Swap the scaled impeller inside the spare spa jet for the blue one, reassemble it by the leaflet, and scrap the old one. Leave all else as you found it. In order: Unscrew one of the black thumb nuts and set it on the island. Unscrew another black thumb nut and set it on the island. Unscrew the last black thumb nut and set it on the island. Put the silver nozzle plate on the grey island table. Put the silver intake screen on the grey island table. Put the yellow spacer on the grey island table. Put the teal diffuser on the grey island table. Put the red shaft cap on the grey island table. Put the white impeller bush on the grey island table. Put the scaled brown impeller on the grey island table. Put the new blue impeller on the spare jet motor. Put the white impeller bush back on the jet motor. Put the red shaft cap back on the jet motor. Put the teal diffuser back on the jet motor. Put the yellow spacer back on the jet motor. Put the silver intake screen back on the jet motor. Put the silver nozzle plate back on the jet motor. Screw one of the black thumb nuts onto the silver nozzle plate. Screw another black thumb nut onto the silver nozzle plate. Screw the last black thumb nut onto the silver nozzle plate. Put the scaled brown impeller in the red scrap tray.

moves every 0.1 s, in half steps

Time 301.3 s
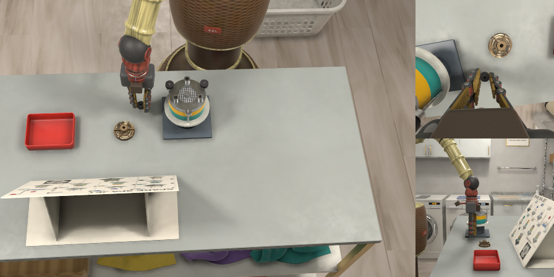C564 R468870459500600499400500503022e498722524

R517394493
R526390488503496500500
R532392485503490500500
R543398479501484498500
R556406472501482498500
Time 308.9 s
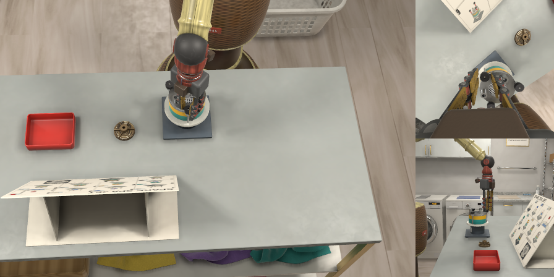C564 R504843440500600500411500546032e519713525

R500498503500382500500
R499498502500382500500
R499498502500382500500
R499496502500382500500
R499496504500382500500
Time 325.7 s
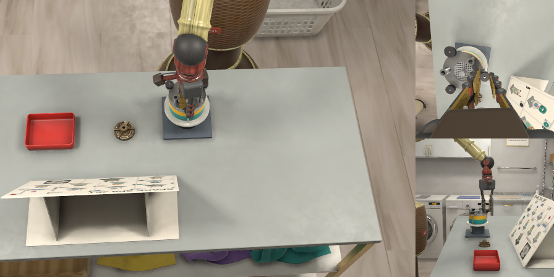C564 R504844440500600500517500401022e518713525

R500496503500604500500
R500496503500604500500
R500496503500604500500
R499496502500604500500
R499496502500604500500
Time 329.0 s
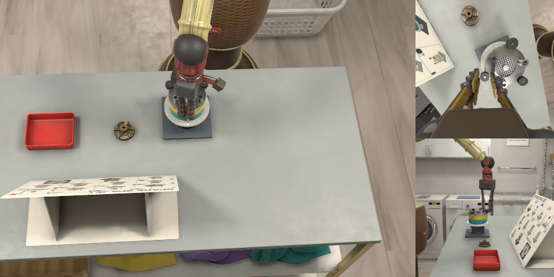C564 R504844440500600500526500597030e518713525

R500496503
R500484503
R500466503499498502500
R495448503499486502500
R485440505500470500500
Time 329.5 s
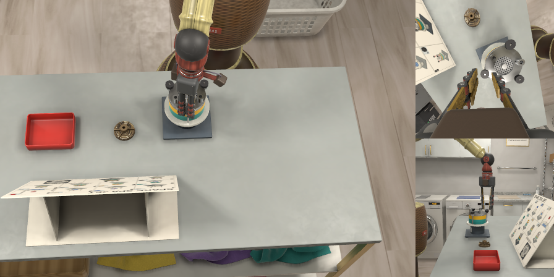C564 R504838440499600500521500598036e519711528

R455450503501452498500
R424472502501440498500
R400502503501434498500
R388526503500432500500
R393550504499430502500
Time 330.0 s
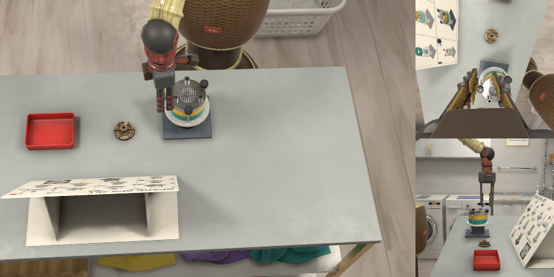C564 R483834440501600500467500594036e510712527

R404568504499430502500
R414580504499432502500
R419586504499432502500
R431586506500432503500
R446582504497432503500
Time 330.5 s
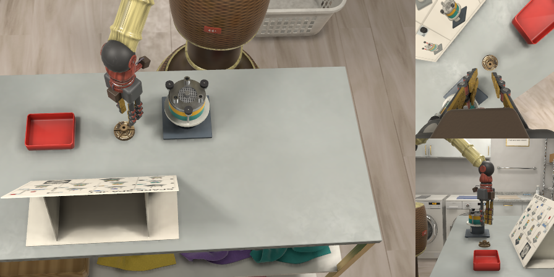C564 R460856440501600501417500555036e496725518

R469572502497430503500
R489558504499432502500
R499542502499446502500
R503528503499462502500
R503512503499480502500
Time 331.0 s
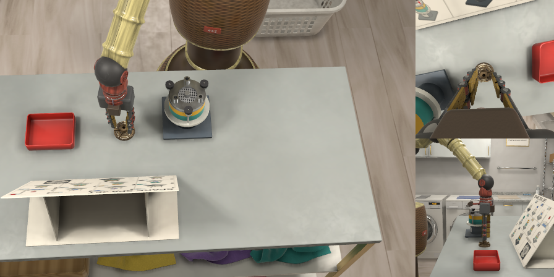C564 R455871440501600500400501505036e491734513

hold
R502496501
R502496501499500502500
hold
hold
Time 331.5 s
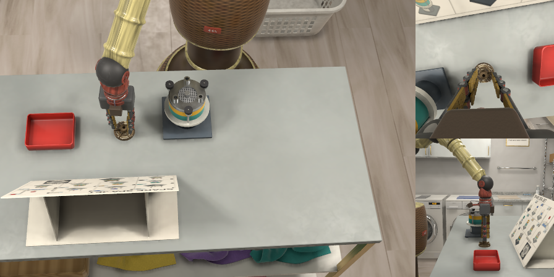C564 R455872440500600500400500502036e491734513

hold
hold
R504494501
hold
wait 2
R505508504
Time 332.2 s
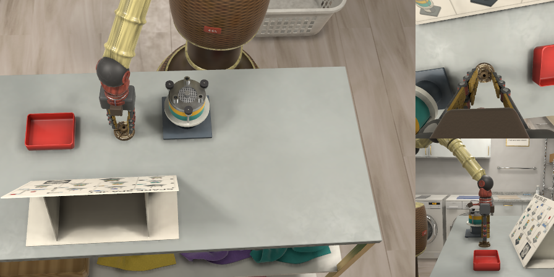C564 R455871440500600499400500502036e492734513

R505518507500502500500
R503518505
R502512501
hold
hold
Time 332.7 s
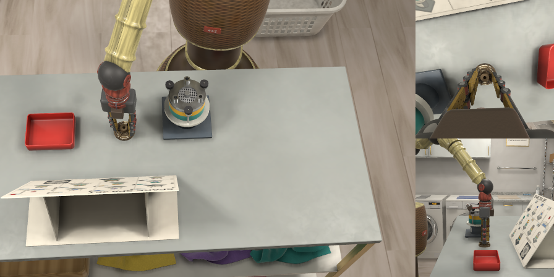C564 R456876441500600500400500503036e491736512

hold
hold
R503496503500500500477
hold
hold
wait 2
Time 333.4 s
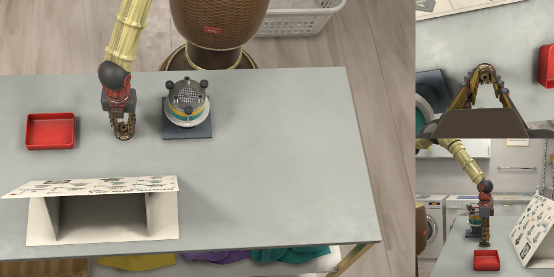C564 R456876441500600500400500503029e491736512

hold
hold
hold
hold
hold
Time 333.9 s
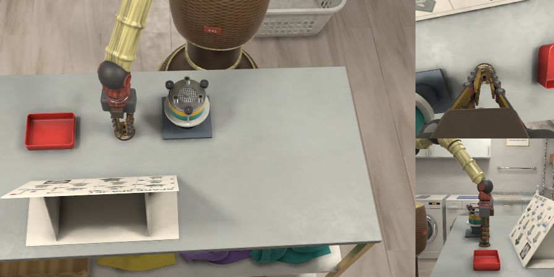C564 R456876441500600500400500503020e491736512

R502494501500500500490
R502482501
R499468502
R490456502500498500500
R476452500
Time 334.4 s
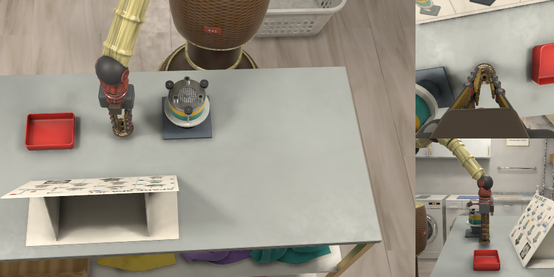C564 R454869441500600500400500502020e491733514

R446458495500496500500
R420472494500494500500
R405486494500494500500
R399490494500496500500
R397492493500496503500
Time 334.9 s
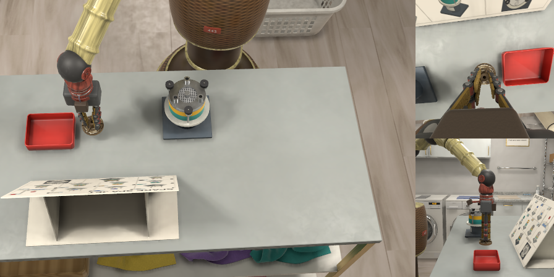C564 R430864438501600500400501497020e481738514

R399494494500494503500
R406496495499494502500
R415496494499496502500
R427496495499496502500
R443496498499494502500
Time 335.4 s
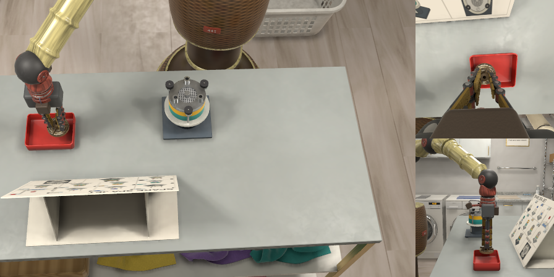C564 R406864436501600500400501493020e468751512

R462496498
R477494499
R490494502
hold
hold
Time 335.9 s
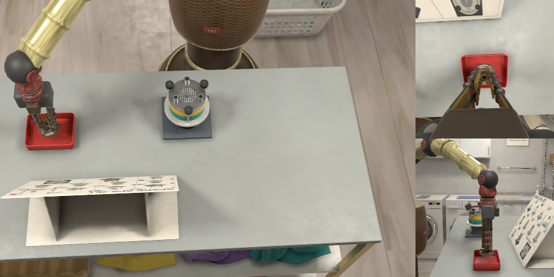C564 R402864436501600500400501491020e464755512

hold
R503512500
R503530500
R503542503
R503540503
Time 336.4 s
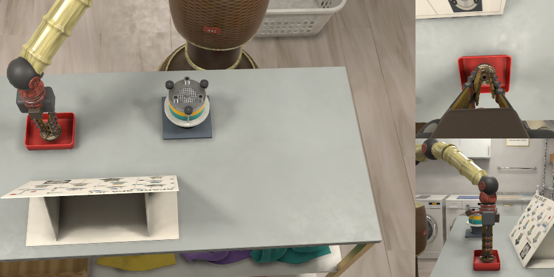C564 R402871436501600500400501491020e464758510

R503528503
R503514503
hold
R503500503
hold
hold
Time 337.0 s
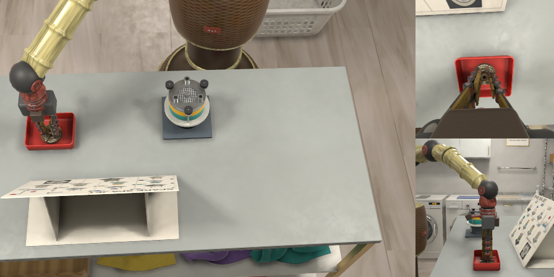C564 R402875436500600500400500491020e463761510

R503498503500500500540
R503496503500498500540
R503496503500498500540
R503496503500500500540
R503496503500500500540
R503492503500500500540
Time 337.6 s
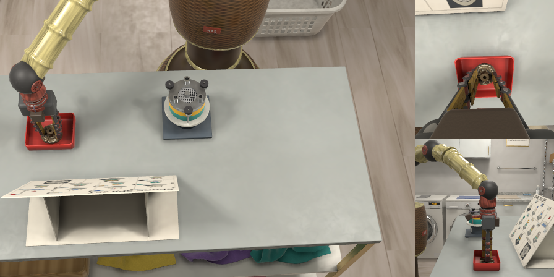C564 R402875436500600500400500491041e463761510

R503478503499500502539
R502460501499502502500
R503434503
R503414503
R503400503
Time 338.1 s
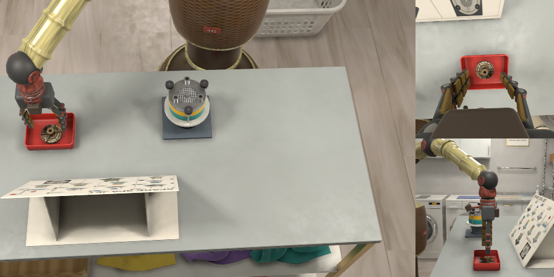C564 R402862436500600500400500491080e465753512

R502400501
R502406501
R503420503
R503438503
R503456503
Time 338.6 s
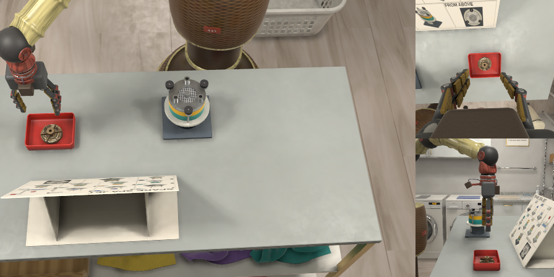C564 R402840436500600499400500491080e468743515

R502476501
hold
hold
hold
hold
hold
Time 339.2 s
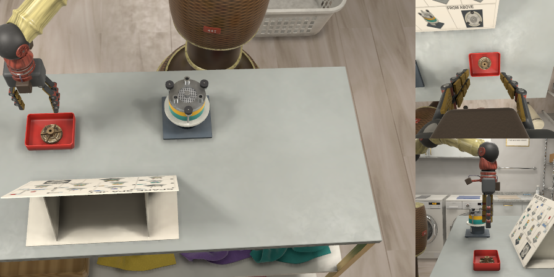C564 R401838436500600500400500491080e468743515

R505496504
R505496504
hold
hold
hold
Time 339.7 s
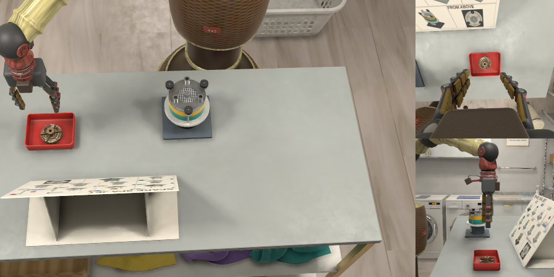C564 R402838436500600500400500491080e468743515

hold
hold
hold
hold
